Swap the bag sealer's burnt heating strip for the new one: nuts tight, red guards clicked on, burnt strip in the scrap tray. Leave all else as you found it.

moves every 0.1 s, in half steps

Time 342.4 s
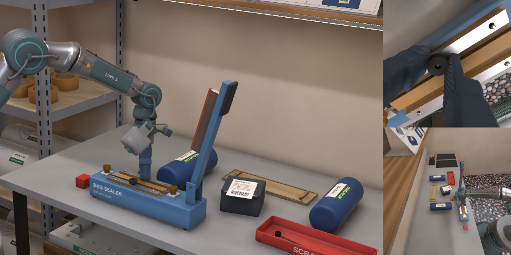C520 R476694661501599488515488402022e399590628

R492496497500550500500
R488496499500594500500
R486496503500618500500
R486496505500622500500
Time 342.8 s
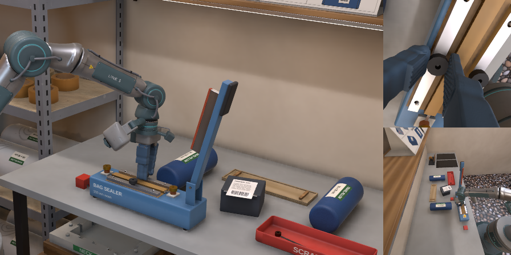C520 R474694661493599489450487414022e401591629

R487496507500622500500
R489496509500620500500
R491496511500620500500
R495496512500622500500
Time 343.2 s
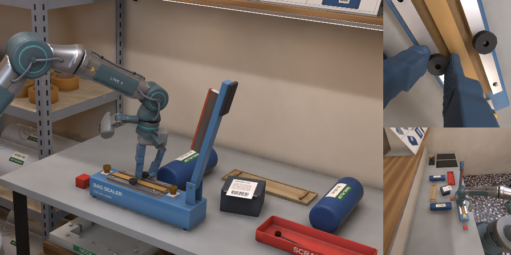C520 R473694664487599498402487484022e402592627

R497496512500622500500
R501496512500620500500
R503496512500620500500
R505496510500620500500
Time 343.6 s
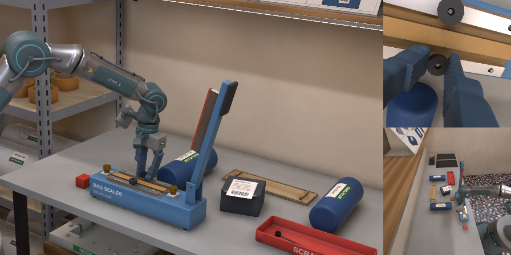C520 R473694666490599508426487566022e401591626

R507496509500620500500
R510496505500620498500
R512496503500620498500
R512496499500620498500
